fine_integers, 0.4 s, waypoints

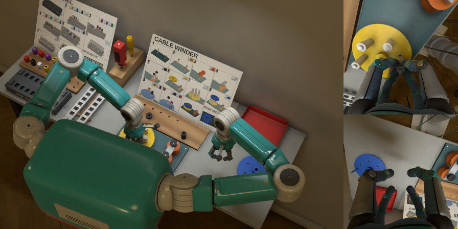R 332 -319 185, -1 -1 -100, 62 79 -1, 39, tips 0 -26 123, 26 0 123, 0 26 123, -26 0 123. L 316 30 78, -1 0 -100, -38 -92 0, 11, tips 0 12 123, 13 0 122, 0 -12 122, -12 0 122. Base. Camera -544 -460 1675, 53 21 -82, 37 -93 1
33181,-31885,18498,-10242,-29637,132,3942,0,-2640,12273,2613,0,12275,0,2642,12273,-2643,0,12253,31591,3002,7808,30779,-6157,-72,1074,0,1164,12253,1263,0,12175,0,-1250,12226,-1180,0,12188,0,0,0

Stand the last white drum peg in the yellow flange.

33176,-31883,18497,-10243,-29634,135,3928,0,-2648,12272,2624,0,12271,0,2653,12268,-2653,0,12248,31622,3018,7269,30769,-6172,-74,0,0,405,11853,278,0,11634,0,-124,11655,-258,0,11710,1,-3,2
